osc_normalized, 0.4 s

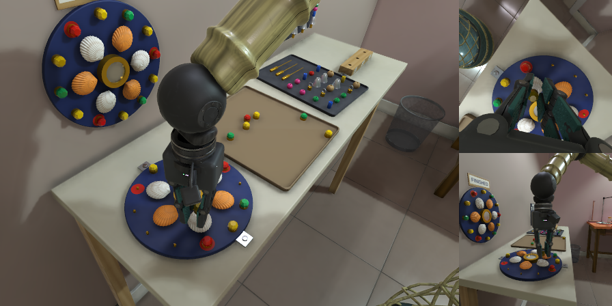R 773 129 80, -1 0 -100, 100 9 -1, 18. Base. Camera 630 418 523, 21 -70 -69, -93 -35 6

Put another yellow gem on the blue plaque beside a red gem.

[0.120, 0.342, -0.122, 0.000, 0.000, 0.000, 1.00, 0.000, 0.000, 0.000]
